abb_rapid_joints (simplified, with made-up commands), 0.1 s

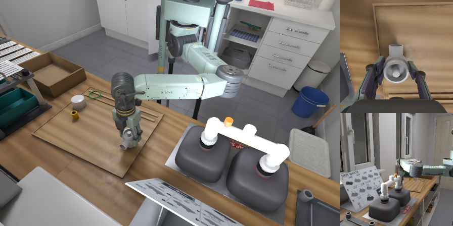R joints -46 94 85 108 84 94 125, 699 -70 59, 0 0 -100, -13 -99 0, 56. Torso joints 610. Base. Camera 1087 167 659, -68 -15 -72, -29 95 7
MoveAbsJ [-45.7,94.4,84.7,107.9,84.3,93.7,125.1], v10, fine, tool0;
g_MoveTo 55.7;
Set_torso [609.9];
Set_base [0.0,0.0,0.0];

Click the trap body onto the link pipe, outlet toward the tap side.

MoveAbsJ [-46.9,97.0,82.2,107.2,81.0,95.4,115.9], v150, fine, tool0;
g_MoveTo 45.9;
Set_base [-0.1,-0.1,0.0];
